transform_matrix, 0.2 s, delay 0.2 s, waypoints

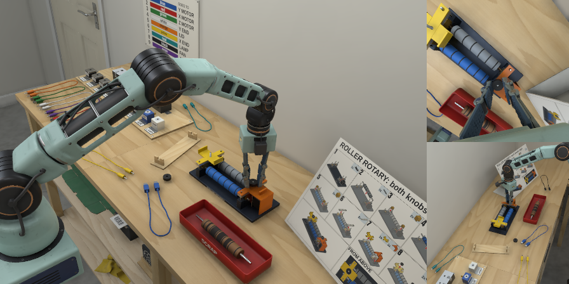R 653 -75 96, 0 0 -100, 85 -53 0, 26. Base. Camera -72 -739 888, 54 63 -56, 77 -64 2
matrix: 0.530 0.848 -0.001 0.653 0.848 -0.530 -0.001 -0.075 -0.001 0.000 -1.000 0.096; gripper: 0.026
base: 0.000 0.000 0.000

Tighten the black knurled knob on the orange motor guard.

matrix: 0.987 0.162 -0.001 0.653 0.162 -0.987 0.000 -0.075 -0.001 0.000 -1.000 0.096; gripper: 0.000
